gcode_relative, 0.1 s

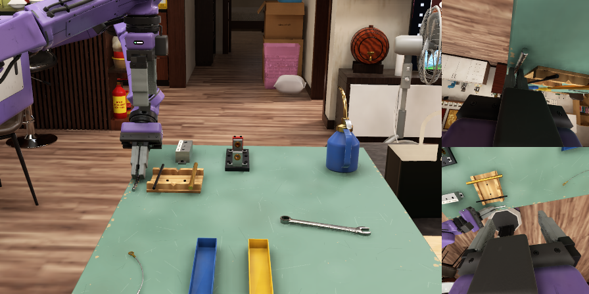R 517 -249 236, 0 0 -100, 0 -100 0, 94. L 469 -121 18, 1 -70 -71, 100 1 0, 7. Camera 704 -1305 475, -3 95 -31, 100 4 0

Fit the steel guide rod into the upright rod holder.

T2 G91 G1 X0.0 Y5.8 Z6.0 A0.0 B0.0 C0.0 S0.0
